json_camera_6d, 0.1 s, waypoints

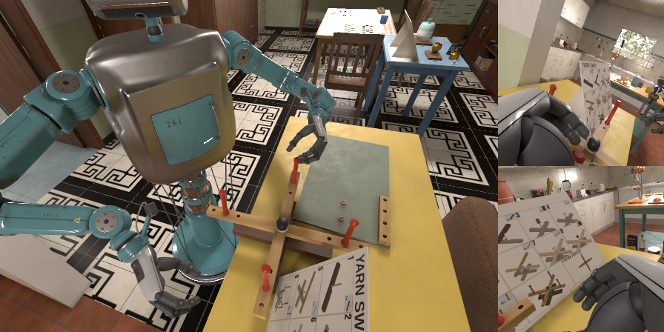R -119 259 515, 79 40 47, 8 69 -72, 39, tips 15 20 124, 21 74 125, 4 74 125. L 141 -39 709, -76 65 -2, -49 -55 68, 38, tips 15 -21 124, 21 -73 125, 4 -74 126. Base. Camera 678, -4 -72 -69
{"right": {"position": [-0.119, 0.259, 0.515], "rotation": [0.607, -0.609, -0.511, 0.083, 0.687, -0.722], "gripper": 0.039, "thumb": [0.015, 0.020, 0.124], "index": [0.021, 0.074, 0.125], "middle": [0.004, 0.074, 0.125]}, "left": {"position": [0.141, -0.039, 0.709], "rotation": [-0.431, -0.521, -0.737, -0.493, -0.548, 0.676], "gripper": 0.038, "thumb": [0.015, -0.021, 0.124], "index": [0.021, -0.073, 0.125], "middle": [0.004, -0.074, 0.126]}, "base": [0.000, 0.000, 0.000]}

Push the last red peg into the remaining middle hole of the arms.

{"right": {"position": [-0.118, 0.260, 0.515], "rotation": [0.607, -0.609, -0.511, 0.083, 0.687, -0.721], "gripper": 0.040, "thumb": [0.015, 0.020, 0.124], "index": [0.021, 0.075, 0.125], "middle": [0.004, 0.074, 0.125]}, "left": {"position": [0.135, -0.047, 0.711], "rotation": [-0.420, -0.550, -0.722, -0.491, -0.531, 0.690], "gripper": 0.039, "thumb": [0.015, -0.020, 0.124], "index": [0.020, -0.073, 0.125], "middle": [0.004, -0.074, 0.125]}, "base": [0.000, 0.000, -0.001]}
